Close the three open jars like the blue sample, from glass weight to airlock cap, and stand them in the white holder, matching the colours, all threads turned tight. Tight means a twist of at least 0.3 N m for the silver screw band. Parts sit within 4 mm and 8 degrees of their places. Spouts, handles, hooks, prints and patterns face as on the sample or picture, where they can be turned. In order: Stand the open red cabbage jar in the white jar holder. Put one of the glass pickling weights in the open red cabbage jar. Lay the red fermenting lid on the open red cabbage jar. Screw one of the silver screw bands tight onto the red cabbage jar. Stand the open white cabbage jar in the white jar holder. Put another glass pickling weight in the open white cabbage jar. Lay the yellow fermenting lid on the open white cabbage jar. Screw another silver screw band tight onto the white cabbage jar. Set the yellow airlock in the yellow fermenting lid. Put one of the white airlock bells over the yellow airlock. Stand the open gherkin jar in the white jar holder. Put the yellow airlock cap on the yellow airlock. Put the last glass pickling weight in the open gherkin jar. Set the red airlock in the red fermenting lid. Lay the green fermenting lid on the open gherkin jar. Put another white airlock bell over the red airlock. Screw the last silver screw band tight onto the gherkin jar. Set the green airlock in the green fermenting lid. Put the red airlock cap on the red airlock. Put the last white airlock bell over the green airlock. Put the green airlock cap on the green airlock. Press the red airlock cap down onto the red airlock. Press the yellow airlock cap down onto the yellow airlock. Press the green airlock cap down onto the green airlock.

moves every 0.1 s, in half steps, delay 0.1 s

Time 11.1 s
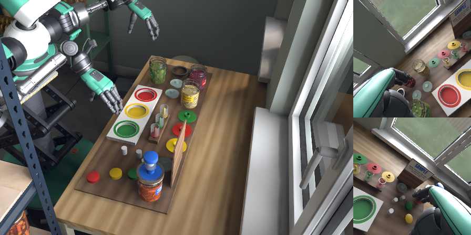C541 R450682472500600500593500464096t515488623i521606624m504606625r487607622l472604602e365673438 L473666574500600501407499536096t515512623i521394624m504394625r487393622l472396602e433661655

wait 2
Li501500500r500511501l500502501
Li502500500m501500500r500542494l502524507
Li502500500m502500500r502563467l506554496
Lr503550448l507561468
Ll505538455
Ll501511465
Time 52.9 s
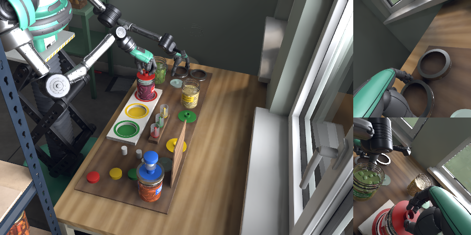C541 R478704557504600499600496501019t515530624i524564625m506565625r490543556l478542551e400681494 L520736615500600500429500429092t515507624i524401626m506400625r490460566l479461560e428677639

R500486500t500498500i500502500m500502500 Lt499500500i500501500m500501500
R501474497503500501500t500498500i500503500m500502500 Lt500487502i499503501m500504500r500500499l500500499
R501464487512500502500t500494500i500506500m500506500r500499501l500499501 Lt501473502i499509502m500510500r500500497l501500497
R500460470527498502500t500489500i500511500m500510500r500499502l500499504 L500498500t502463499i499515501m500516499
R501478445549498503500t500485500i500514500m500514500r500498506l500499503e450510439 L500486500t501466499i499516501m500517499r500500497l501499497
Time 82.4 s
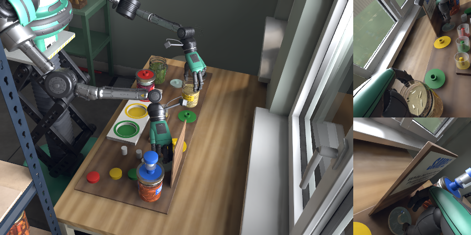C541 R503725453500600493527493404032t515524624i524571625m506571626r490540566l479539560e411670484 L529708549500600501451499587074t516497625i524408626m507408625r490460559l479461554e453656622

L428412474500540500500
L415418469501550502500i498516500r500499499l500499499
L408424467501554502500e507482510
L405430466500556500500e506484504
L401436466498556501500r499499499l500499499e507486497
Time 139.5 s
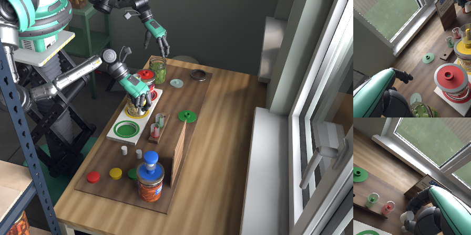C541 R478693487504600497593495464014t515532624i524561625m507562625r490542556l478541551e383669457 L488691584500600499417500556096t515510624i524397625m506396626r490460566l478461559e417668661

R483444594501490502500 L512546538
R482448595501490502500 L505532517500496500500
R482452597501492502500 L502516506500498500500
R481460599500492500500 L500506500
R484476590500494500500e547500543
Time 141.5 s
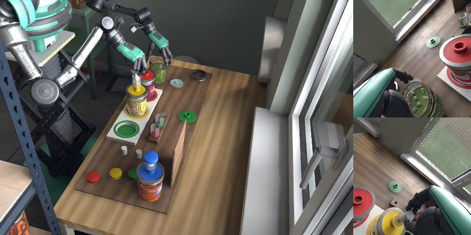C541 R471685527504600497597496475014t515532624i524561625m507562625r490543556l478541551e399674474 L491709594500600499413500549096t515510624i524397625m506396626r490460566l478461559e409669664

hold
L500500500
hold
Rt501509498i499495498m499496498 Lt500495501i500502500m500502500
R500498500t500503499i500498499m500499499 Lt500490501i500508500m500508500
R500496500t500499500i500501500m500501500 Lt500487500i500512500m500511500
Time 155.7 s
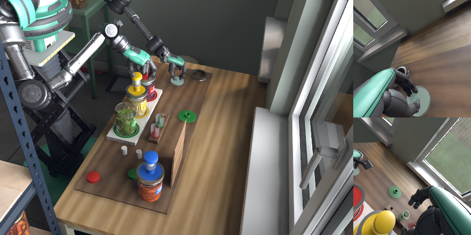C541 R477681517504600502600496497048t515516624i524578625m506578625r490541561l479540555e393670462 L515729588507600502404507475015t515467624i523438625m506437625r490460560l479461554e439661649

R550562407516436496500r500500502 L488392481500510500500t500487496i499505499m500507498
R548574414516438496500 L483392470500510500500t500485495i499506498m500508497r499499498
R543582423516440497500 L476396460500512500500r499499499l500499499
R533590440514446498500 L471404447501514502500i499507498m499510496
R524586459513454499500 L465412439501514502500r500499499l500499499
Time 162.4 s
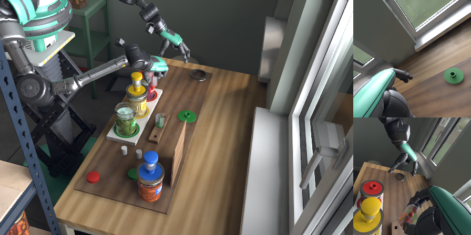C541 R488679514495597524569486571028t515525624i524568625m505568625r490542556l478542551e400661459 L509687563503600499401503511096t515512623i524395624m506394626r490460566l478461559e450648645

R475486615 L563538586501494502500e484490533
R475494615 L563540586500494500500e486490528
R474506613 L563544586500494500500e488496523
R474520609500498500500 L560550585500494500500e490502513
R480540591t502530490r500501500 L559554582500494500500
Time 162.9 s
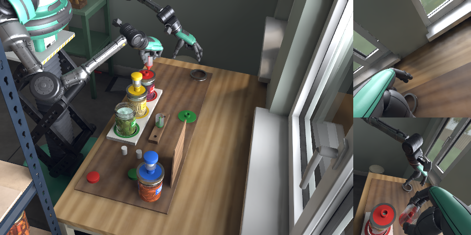C541 R482676542495597524569486571028t515525624i524568625m505568625r490542556l478542551e406664468 L525698585501600500400501506096t515512623i524395624m506394626r490460566l478461559e446646653

R486552569 L557558578500494500500
R490554539 L553568573500494500500
R495538515 L550574566500494500500
R498520501 L539580551
L526578537
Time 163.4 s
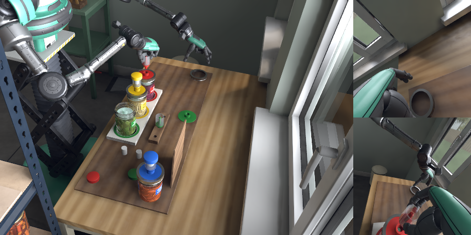C541 R479687558495597524569486571028t514525624i524568625m505567625r490543556l478542551e406669475 L540714605500600500400500501096t515512623i524395624m506394626r490460566l478461559e445649652

L515562520500498500500
R500500500 L506542508
L502520499
L499506498502500499500
hold
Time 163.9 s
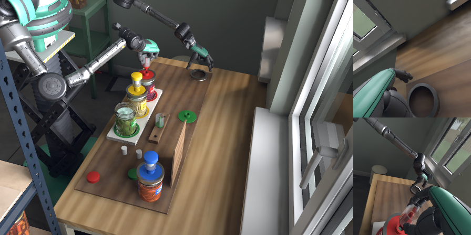C541 R479688558495597524569486571028t514525624i524568625m505567625r490543556l478542551e406670475 L544728610500600500400500500096t515512623i524395624m506394626r490460566l478461559e446653646

hold
hold
hold
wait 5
R498504496
R497510493
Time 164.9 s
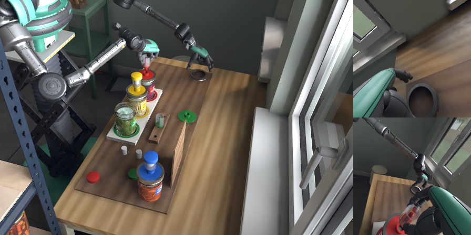C541 R479688558495597524569486571028t514525624i524568625m505567625r490543556l478542551e406670475 L544728610500600500400500500096t515512623i524395624m506394626r490460566l478461559e446653646

R497520493
R498526496
R499526498
R500520500
R500510500
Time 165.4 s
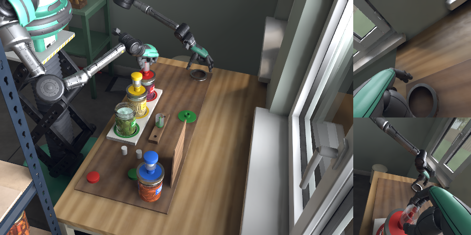C541 R478694556495597524569486571028t514525624i524568625m505567625r490543556l478542551e404671475 L544728610500600500400500500096t515512623i524395624m506394626r490460566l478461559e446653646

hold
hold
hold
hold
L500500500
hold
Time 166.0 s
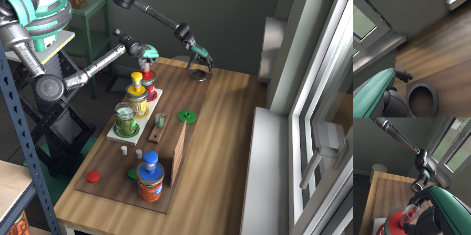C541 R478694556495597524569486571028t514525624i524568625m505567625r490543556l478542551e403671475 L544728610500600500400500500096t515512623i524395624m506394626r490460566l478461559e446653646

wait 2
Rt503531489m501487496
hold
Rt503529489i498486496
Rt501514497i499493499m499493498
Rt500499500i499500500m499499500
R500502500i500501500m499500500
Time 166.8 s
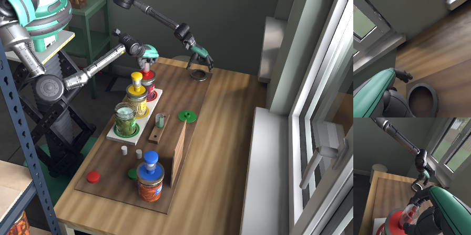C541 R478694556495597524569486571028t514525624i524568625m506568625r490543556l478542551e403671475 L544728610500600500400500500096t515512623i524395624m506394626r490460566l478461559e446653646

Rt500499500i500501500m500501500
R500496500t500499500i500502500m500502500
R500484500t500497500i500503500m500503500
R500464500t500496500i500503500m500504499
R502446499m500502500r500499502l500499501
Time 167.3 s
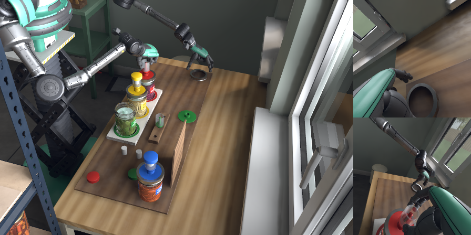C541 R478693556495597524569486571034t514522624i524572625m506571626r490543556l478542551e404671475 L544728610500600500400500500096t515512623i524395624m506394626r490460566l478461559e446653646

R513452490500504500500t501499500i500500499m500501500r500498503l500498503
R532476478497506499500i500499500r500497504l501498506
R555506466495512498500t501501500i500500501r500499506l501499503
R571532457493518499500t500501500i500500501m501500500l500500502 L500500500
R577548452490524498500r500500504l500500502
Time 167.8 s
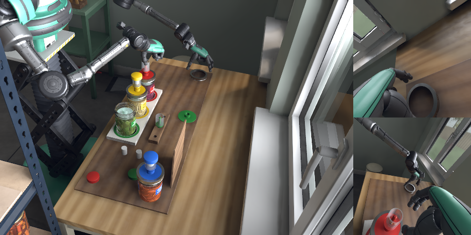C541 R486686551497598522573487567039t515520624i524573626m506573625r490540562l478540556e408668475 L544728610500600500400500500096t515512623i524395624m506394626r490460566l478461559e446653646

R577556452490526498500
R577560452488526497500r500500502
R577562452488526497500l500500502
R577562452488526497500r500500501
R577564452488528498500
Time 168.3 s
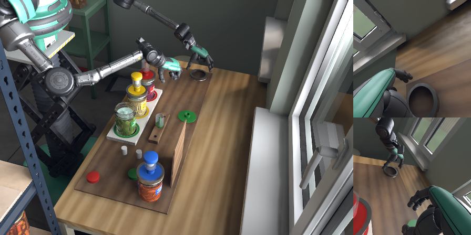C541 R506701538502599513586492551038t515520624i524573626m507573625r490541566l478540558e412666479 L544728610500600501400500500096t515512623i524395624m506394626r490460566l478461559e446653646

R574568453488528498500l501499501
R571574457488526498500
R561578463488524498500
R551576472491520499500
R533564481493514499500
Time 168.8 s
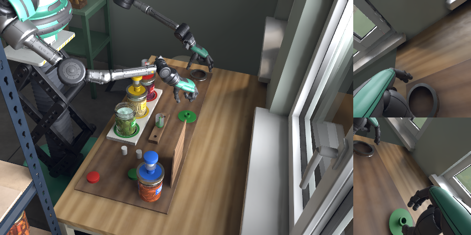C541 R524719527503600503595496531038t515520624i524573626m507573625r490540566l479539560e419663490 L544728610500600501400500500096t515512623i524395624m506394626r490460566l478461559e446653646

R517546488
R505526496
hold
hold
R500500500
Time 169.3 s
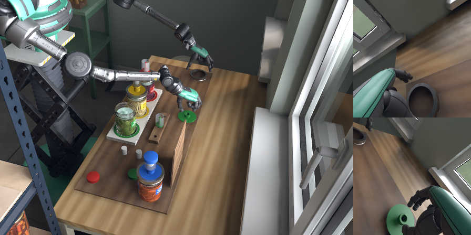C541 R527727525504600500596496527038t515520624i524573626m507573625r490540566l479539560e423660497 L544728610500600501400500500096t515512623i524395624m506394626r490460566l478461559e446653646

hold
hold
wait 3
R500506500t500501500i500498500m500499500
R501514502t500506499i500496499m500497499r500500499l500500499
R501524502t500502500i500499500m500499500r499500500l500500499e510490513
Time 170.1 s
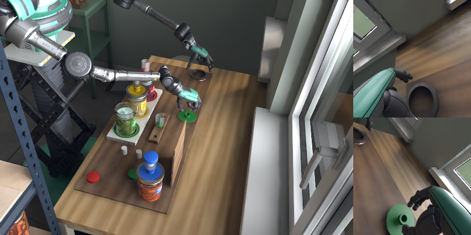C541 R527728525504600500596496527037t515520624i524572626m507573625r490540566l479539560e423660498 L544728610500600500400500500096t515512623i524395624m506394626r490460566l478461559e446653646

R500530500i500501500r499500500l500501500e513486514
R501528497r500500501l500500501e512486519
R502520499e510490518
R500510500
hold
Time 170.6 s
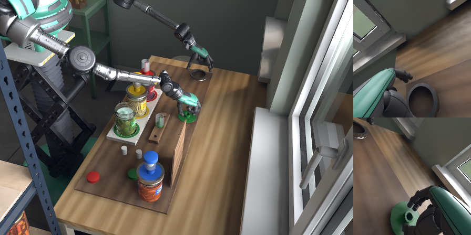C541 R527734525504600500596496527034t515522624i524572626m507572625r490540566l479539560e425657502 L544728610500600500400500500096t515512623i524395624m506394626r490460566l478461559e446654646

hold
Rt500499500
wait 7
Rt501499501
hold
Rt500502501i500496500m500497500
Rt500508500i500491500m500491500
Rt500513500i500488500m500488500
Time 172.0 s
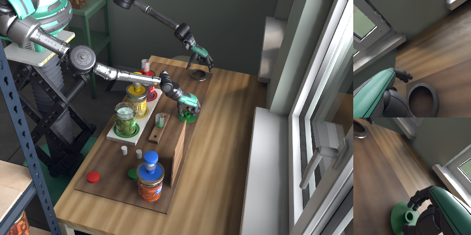C541 R527734525504600500596496527035t515522625i524572626m507572625r490540567l479539560e425657502 L544728610500600500400500500096t515512623i524395624m506394626r490460566l478461559e446654646

Rt500507498i500497499m500498499r500500499l500500499
Rt501510497i499497498m499498498r500500497l500500498
Rt502517494i498494497m499494496l501500497
R500498500t502518494i498491497m499491497r500500497
R500488500i499490497m500491497r500500497l501501497
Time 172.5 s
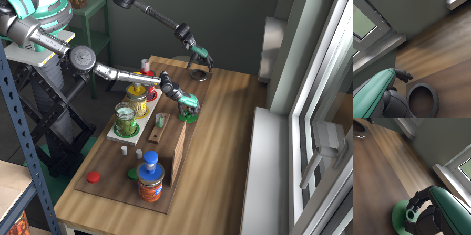C541 R527735525504600500596496527019t515531624i524565625m506565625r490540564l479539558e425657502 L544728610500600500400500500096t515512623i524395624m506394626r490460566l478461559e446654646

R500472500500502500500r500500497
R495446498500508500500t501516495r500500497l501500498
R489422494500514500500t500517495r500500497l500500498
R473406488500520500500
R458402483501526502500r500501497l500500498
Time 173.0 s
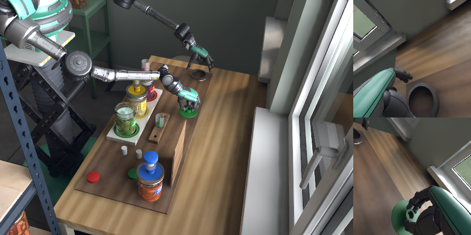C541 R527725524504600500597496522018t516531624i524564625m506565625r490540560l479540554e423659493 L544728610500600500400500500096t515512623i524395624m506394626r490460566l478461559e446654646

R442408475501530502500
R428420470501532502500l500501498e459508428
R414438462501532502500
R407452459501530502500r499501499
R401464457499530503500
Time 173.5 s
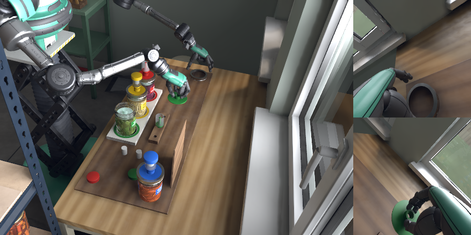C541 R511704518505600499600495497018t515531624i524564625m506565625r490541557l478541552e413662474 L544728610500600500400500500096t515512623i524395624m506394626r490460566l478461559e446654646

R399472456499532503500
R396482455501532502500r500502499l500501499
R398486454501532502500e438504450
R395490453499532503500
R398494454500530504500
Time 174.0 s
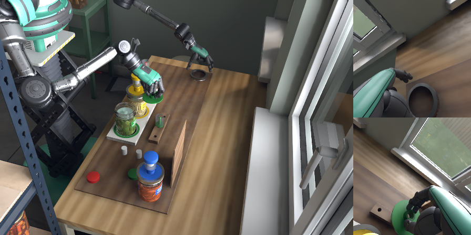C541 R488697508505600498596494472018t515531624i524564625m506565625r490543556l478541551e396666460 L544728610500600500400500500096t515512623i524395624m506394626r490460566l478461559e446654646

R404502458500526504500
R417512464499520503500
R444520476
R470524487501506502500
R491516493
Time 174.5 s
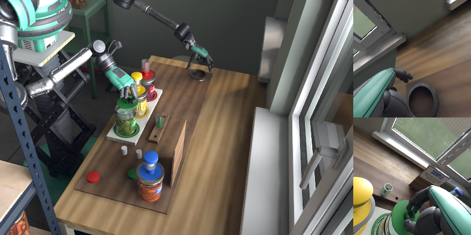C541 R464697498504600496587494452018t515531624i524564625m506565625r490543556l478542550e381665452 L544728610500600500400500500096t515512623i524395624m506394626r490460566l478461559e446654646

R497508499
hold
hold
hold
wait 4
R498506501
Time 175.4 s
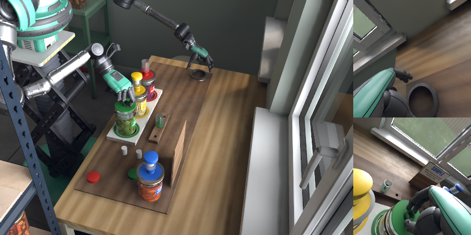C541 R462700497503600496587495450018t515531624i524564625m506565625r490543556l478542550e379665451 L544728610500600500400500500096t515512623i524395624m506394626r490460566l478461559e446654646

R498516501
R498522501
R500520500
hold
hold
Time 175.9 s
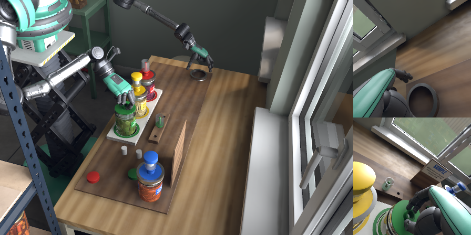C541 R462703497503600496587495450018t515531624i524564625m506564625r490543556l478542550e378666452 L544728610500600500400500500096t515512623i524395624m506394626r490460566l478461559e446654646

hold
R500502500
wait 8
Rt500509498i499495499m500496499
R500500500t501500500i500499500m500499500
Rt500499500i500501500m500501500
R500498500t500499500i500502500m500502500
R500490500t500498500i500502500m500502500
R499480498t500498500i500503500m500503500e507490495
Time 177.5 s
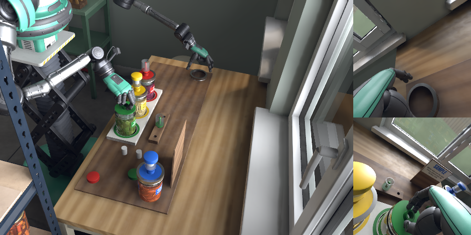C541 R462703497503600496587495450022t515529624i524565625m506566625r490543556l478542550e378666452 L544728610500600500400500500096t515512623i524395624m506394626r490460566l478461559e446654646

R503464492t500497500e509484492
R508458479498502501500t500497500r500498502l500499502
R522468454500506500500t500497500i500501500r500499504l500499503
R532490432500510500500r500498507l501498506
R542508415500514500500i499501500m500501500l501499503
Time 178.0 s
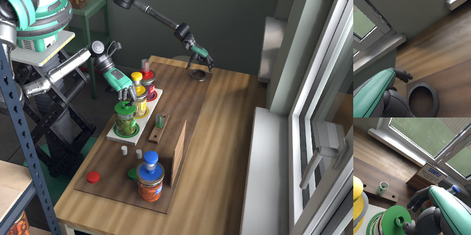C541 R463696495503600496586495450028t515525624i524568625m506569625r490542557l478541551e380662450 L544728610500600500400500500096t515512623i524395624m506394626r490460566l478461559e446654646

R543520408500516500500r500500504
R542536410500516500500r500500502l500500502
R537552419499516498500r500500502
R531570435499516498500r500500502
R524584449499516498500r500500502l500500502e505516513
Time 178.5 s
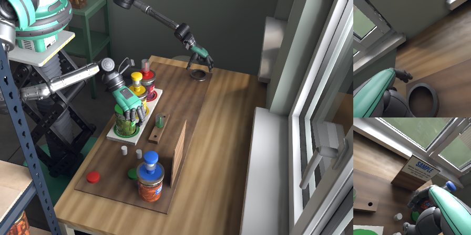C541 R475703471502600496579496438030t515524624i523569625m506570625r490541564l478540557e379660448 L544728610500600500400500500096t515512623i524395624m506394626r490460566l478461559e446654646

R515588468500514500500r500499501
R508582483500510500500
R503562497499506498500l501500501
R502540499
R500518500
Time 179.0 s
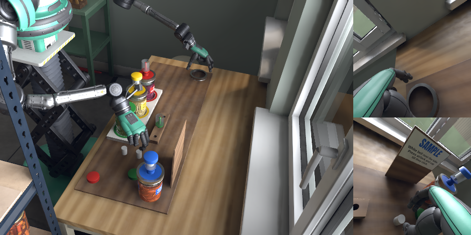C541 R478722463502600496572496430031t515524624i523569625m506570625r490540566l478540559e380665452 L544728610500600501400500500096t515512623i524395624m506394626r490460566l478461559e446654646

hold
hold
hold
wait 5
R500504500
R502512499
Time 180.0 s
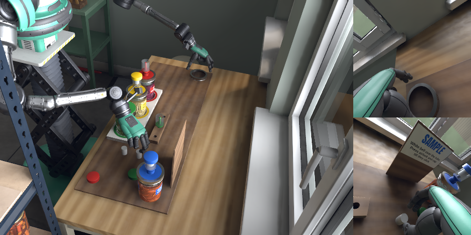C541 R478725463503600495571495430031t515524624i523569625m506570625r490540566l479540559e380666453 L544728610500600500400500500096t515512623i524395624m506394626r490460566l478461559e446654646

R500524500
R500530500
R500526500
R499518498
R500508500
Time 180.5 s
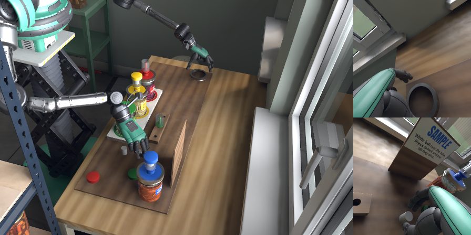C541 R478730463502600495571495430031t515524624i523569625m506570625r490540566l479540559e380668454 L544728610500600500400500500096t515512623i524395624m506394626r490460566l478461559e446654646

hold
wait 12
R500500500t500505500i500495500m500495500
Rt500511500i500490500m500489500
Rt500506500i500494500m500494500
Rt501505499m500498499r500500499l500500499
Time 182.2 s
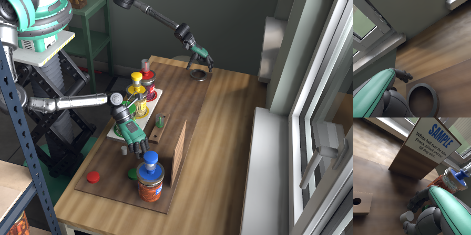C541 R479731463503600495571495430021t515529624i523565625m506565625r490540566l479540559e380668454 L544728610500600500400500500096t515512623i524395624m506394626r490460566l478461559e446654646

Rt501509497i500497499m500498498r500500497l500500498
Rt501514496i499495498m500495498l500500497
R500492500t501512497i499494498r500500497
R500480500i499493498m499493498r500500497l501501498
R499456503t501511497r500500497l501501498
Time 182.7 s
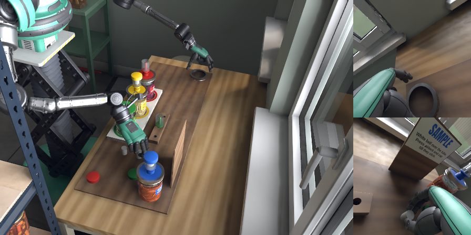C541 R478731463503600495571495430015t515533624i524563625m507563625r490540563l479540557e380668454 L544728610500600500400500500096t515512623i524395624m506394626r490460566l478461559e446654646

R500430504500496500500r500500497l501501498e502476480
R499406509500494500500m500495498r500500497l500500498e502468475
R499394518501490502500e505468476
R500390530501488502500r500501498l500500498e510472483
R499392539500484500500
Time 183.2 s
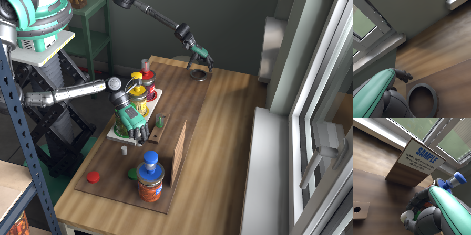C541 R479715464503600495573495432014t515533624i524562625m506562625r490540559l479541554e380663450 L544728610500600500400500500096t515512623i524395624m506394626r490460566l478461559e446653646

R500396552500484500500
R500404565499484503500t500512496r500501499l500501499
R499414579501484502500
R499426590500484500500
R500440598500486500500r499501499
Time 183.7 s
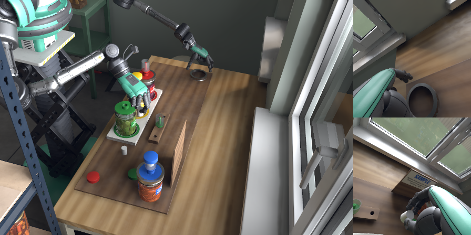C541 R479687479503600496583495444014t515533624i524562625m506562625r490541557l478541552e387659450 L544728610500600501400500500096t515512623i524395624m506394626r490460566l478461559e446653646

R499450605500486500500t500507498i499495498m501497499l500500499e564504538
R499460609500484500500r499501499e564502542
R498470612500484500500t501509497r500501499e562504550
R499476616501484502500t501511497i499494499m500495499
R499482616501486502500t501512496m499495498
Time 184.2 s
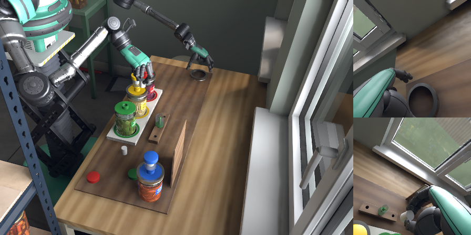C541 R479676503504600496589495454015t515532624i524562625m507562625r490542556l478542551e402660460 L544728610500600501400500500096t515512623i524395624m506394626r490460566l478461559e446654646

R499486616500484500500i499493498
R499488616502484499500
R497492616502484499500m500495498
R497498616502486499500e549482564
R497510610500488500500e549462549
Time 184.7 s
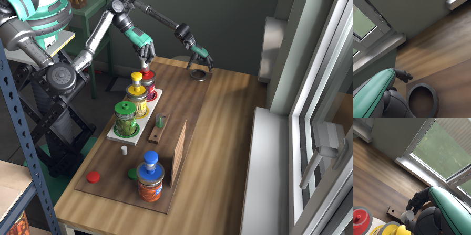C541 R479672535504600497594495468014t515533624i524562625m506562625r490543556l478542551e416661477 L544728610500600501400500500096t515512623i524395624m506394626r490460566l478461559e446654646

R498524597500490500500e545450535
R499532570e530462524
R499534539e512486512
R500524515503498501500
R499512503
